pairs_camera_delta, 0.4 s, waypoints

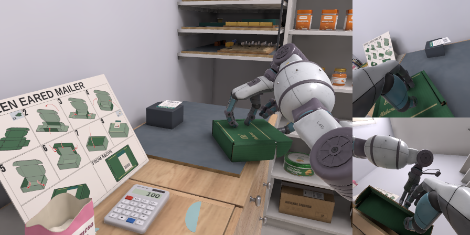R 324 19 1037, -95 32 -4, -29 -89 -35, 46, tips 21 25 153, 30 91 154, 6 92 154. L 223 11 1019, -8 90 43, 99 1 15, 27, tips 22 -34 153, 30 -81 154, 6 -81 154. Base. Camera 422, 1 -95 -31

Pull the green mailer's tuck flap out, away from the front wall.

R: position x=-2 y=-1 z=+4 rotation rx=+0.2 ry=-0.6 rz=-0.9 grip=-1 thumb thumb_x=+0 thumb_y=+0 thumb_z=+0 index index_x=+0 index_y=+0 index_z=+0 middle middle_x=+0 middle_y=+0 middle_z=+0 | L: position x=+0 y=+6 z=+1 rotation rx=+0.1 ry=+0.0 rz=-0.1 grip=+1 thumb thumb_x=+0 thumb_y=+1 thumb_z=+0 index index_x=+0 index_y=+0 index_z=+0 middle middle_x=+0 middle_y=+1 middle_z=+0 | base forward=+0 left=+0 turn_left=+0.0
